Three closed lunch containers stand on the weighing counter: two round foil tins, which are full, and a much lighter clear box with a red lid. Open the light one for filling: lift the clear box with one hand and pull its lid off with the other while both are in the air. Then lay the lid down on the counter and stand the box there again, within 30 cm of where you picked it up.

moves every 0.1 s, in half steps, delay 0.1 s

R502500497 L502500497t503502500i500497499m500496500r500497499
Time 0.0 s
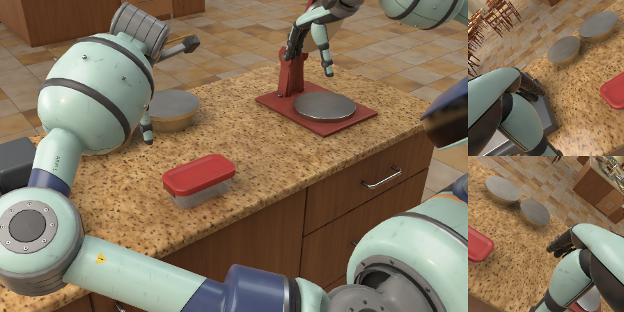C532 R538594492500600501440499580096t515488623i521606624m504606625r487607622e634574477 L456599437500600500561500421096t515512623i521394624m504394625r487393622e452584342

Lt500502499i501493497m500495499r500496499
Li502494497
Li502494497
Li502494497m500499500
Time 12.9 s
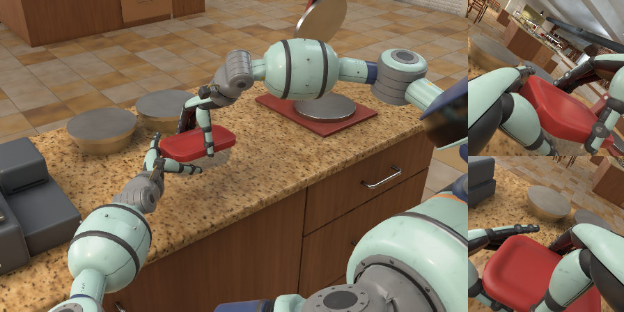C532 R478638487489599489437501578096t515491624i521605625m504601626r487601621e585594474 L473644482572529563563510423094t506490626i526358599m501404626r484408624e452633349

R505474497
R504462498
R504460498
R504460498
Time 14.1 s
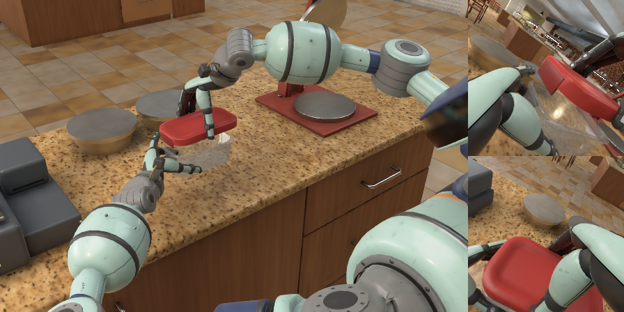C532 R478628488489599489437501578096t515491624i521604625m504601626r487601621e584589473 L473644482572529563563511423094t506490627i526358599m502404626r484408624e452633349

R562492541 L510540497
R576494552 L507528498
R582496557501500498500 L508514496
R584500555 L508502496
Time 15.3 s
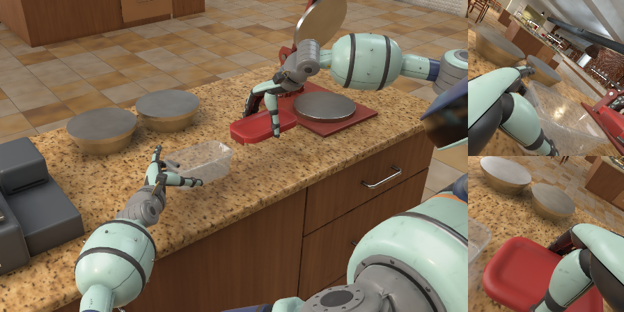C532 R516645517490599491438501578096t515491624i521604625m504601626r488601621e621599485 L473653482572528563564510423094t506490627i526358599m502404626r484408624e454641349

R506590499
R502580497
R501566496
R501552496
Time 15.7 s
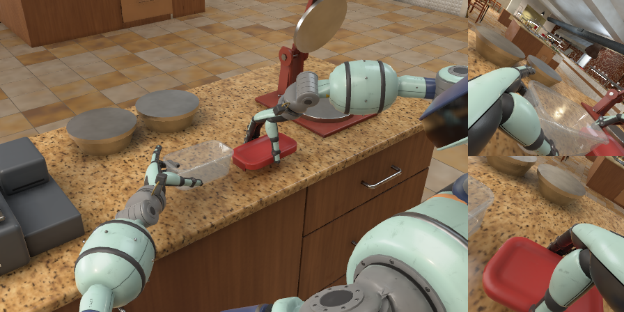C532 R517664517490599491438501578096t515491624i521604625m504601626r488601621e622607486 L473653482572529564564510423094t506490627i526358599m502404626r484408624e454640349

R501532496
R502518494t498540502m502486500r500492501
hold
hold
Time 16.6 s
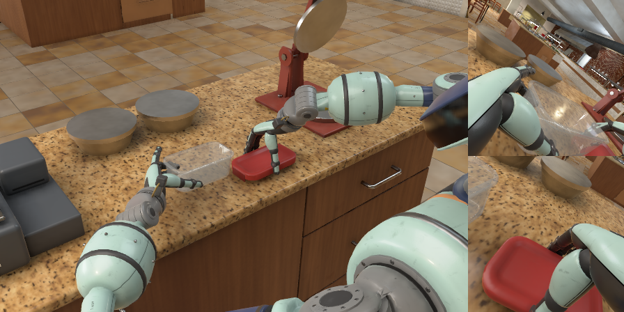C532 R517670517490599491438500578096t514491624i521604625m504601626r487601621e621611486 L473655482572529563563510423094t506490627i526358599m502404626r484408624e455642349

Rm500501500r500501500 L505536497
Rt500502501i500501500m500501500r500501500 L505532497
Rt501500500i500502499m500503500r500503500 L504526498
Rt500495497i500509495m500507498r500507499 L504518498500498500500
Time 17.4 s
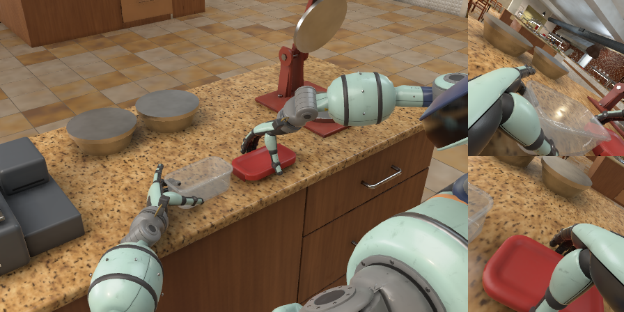C532 R517671517490599491438501578096t515480618i521617618m504612622r487613618e621611486 L473666482572528564564510424094t506490627i526358599m502404626r484408624e461654349

Ri500497502 L504498498
hold
Lt508502501m500492500r500493500
Lt514518498m500485498r499487498
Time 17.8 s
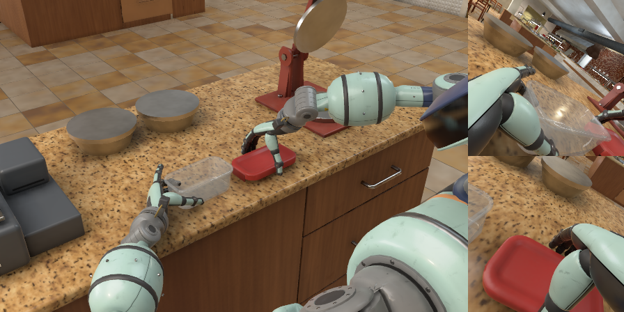C532 R517671517490599491438501578096t515481619i521613620m504613622r487614617e621611486 L473666482572528564564511424094t506490627i526358599m502404626r485407624e461654349

Lt512526494m499484497r499485497
L504496498499500502500t507521494m499486497r498485496
Lt497501499m500495500r497486495
Lt495491503m500500502
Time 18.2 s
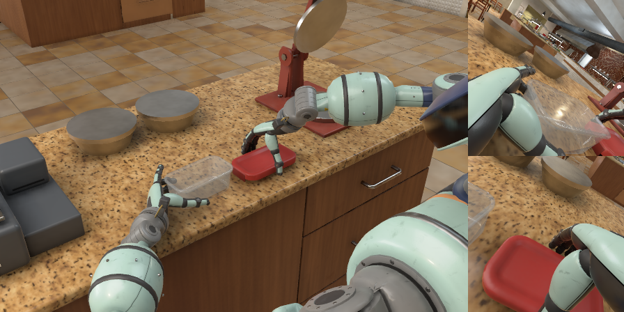C532 R517671517490599491438501578096t515481619i521613620m504613622r487614617e621611486 L473667482571529564564510424096t520512623i526358599m501387623r484391621e461654349

Lt494488504m500503502r497497500
Lm500503501r499506504
Lt498497500r500506504
Lr501508504
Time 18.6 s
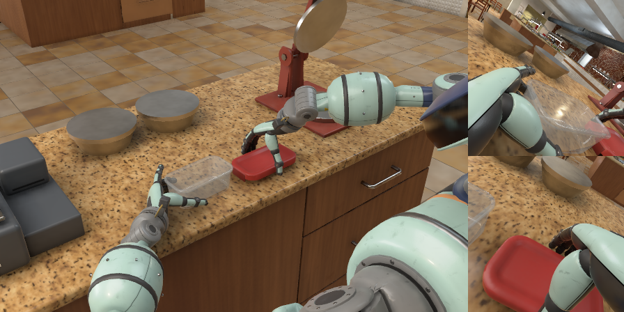C532 R517670517490599491438501578096t515481619i521613620m504613622r487614617e621611486 L473667482571529564564511424096t514502626i526358599m501387625r482384619e460653349

Lr502510504
Lr502510503
Lt500498501r501506501
R502494497 L501494496r499498498
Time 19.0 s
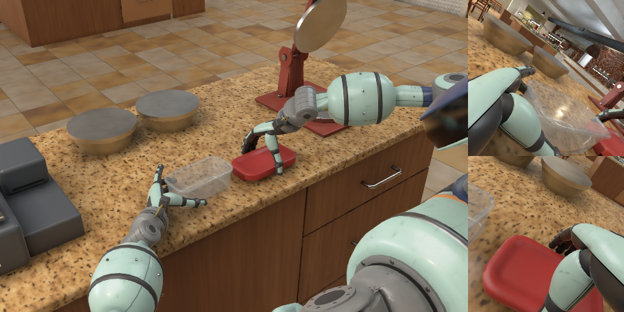C532 R517670517490599491438501578096t515481619i521613620m504613622r487614617e621611486 L473667482571529564564511424096t513501625i526358599m501388625r484394624e460653349

R502476497 L490492487t500499500r497492496
R501452496 L473488476t500501500r496489495
R501424496 L457480464500498500500r496486494
R501406496 L446472455t501505499r500495498
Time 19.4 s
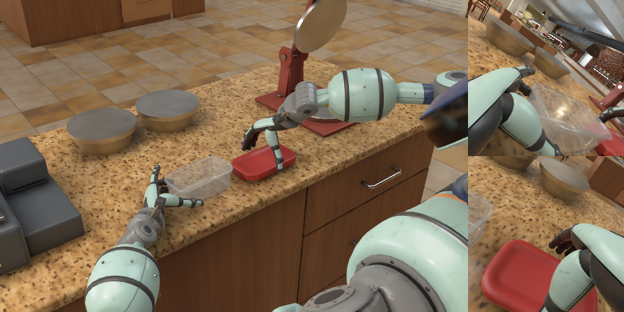C532 R517666517490599491438501578096t515481619i521613620m504613622r487614617e621609486 L470666480571529564564510424096t513500626i526358599m501388625r482389621e460654347

R502402497 L443460453t502510497m501499499r504502501
R502408497 L448452456t502512497m502499499r505506502
R502424497 L456444463t501510497r504504501
R502440497 L463442469t501507498
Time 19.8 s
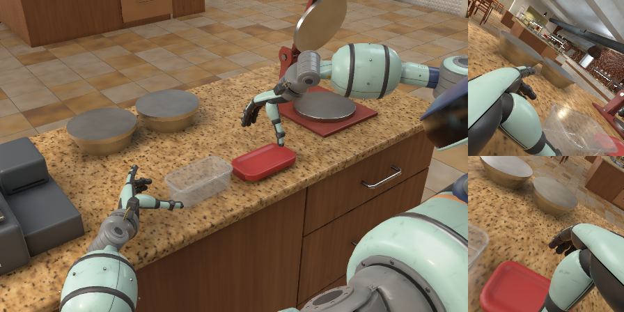C532 R517647517490599491438501578096t515481619i521613620m504613622r487614617e622601485 L458659471571529564564510424096t515509624i526358599m502387624r484386619e458652339

R502466497 L474446477m501500500
L484456485t500503499r501500500e492480514
L493474492
hold
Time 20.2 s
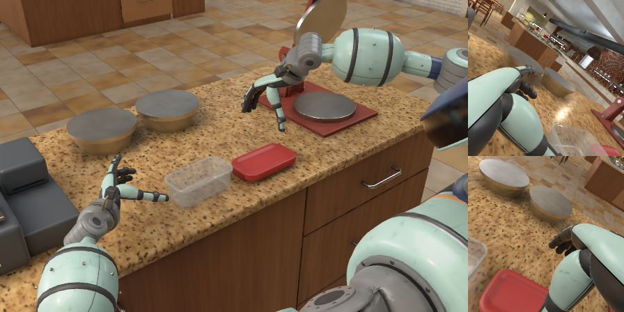C532 R517639517490599491438501578096t515481619i521613620m504613622r487614617e621598485 L452649466571529564564510424096t515516622i526358599m504387624r486388620e455646335

L502498497
hold
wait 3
L504498495
hold
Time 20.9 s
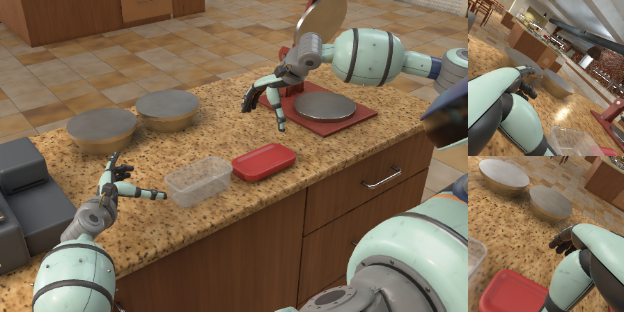C532 R517639517490599491438501578096t515481619i521613620m504613622r487614617e621598485 L452648466571529564564510424096t515517621i526358599m504387624r487387620e454645335

L502496497
hold
hold
hold
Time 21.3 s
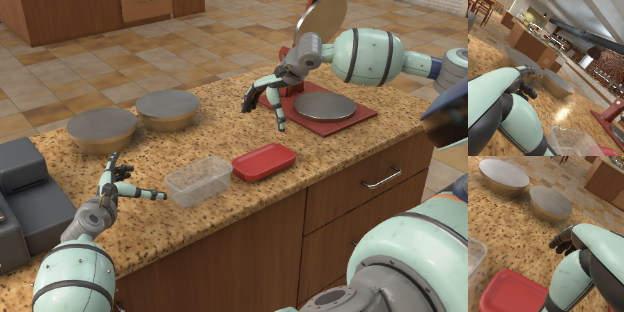C532 R517639517490599491438501578096t515481619i521613620m504613622r487614617e621598485 L452648466571529564564510424096t515517621i526358599m504387624r487387620e454645335

hold
hold
hold
hold
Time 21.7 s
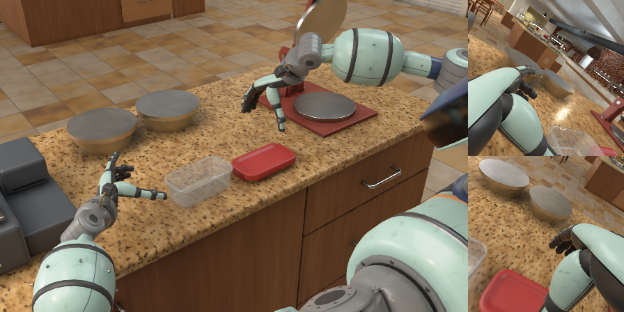C532 R517639517490599491438501578096t515481619i521613620m504613622r487614617e621598485 L452648466571529564564510424096t515517621i526358599m504387624r487387620e454645335

done
